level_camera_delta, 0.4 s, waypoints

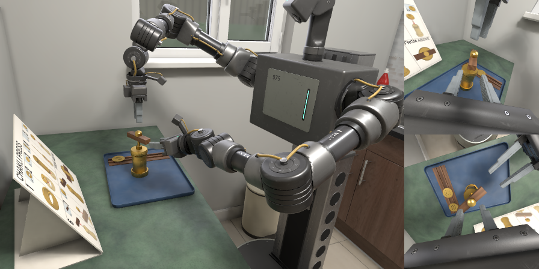R -208 345 969, 0 100 0, 34 0 -94, 37. L -129 412 906, -75 29 59, 62 0 79, 40. Camera 577, 2 38 92, 100 -5 0

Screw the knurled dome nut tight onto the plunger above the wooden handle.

R500460501500500500500 L530494477500500500500
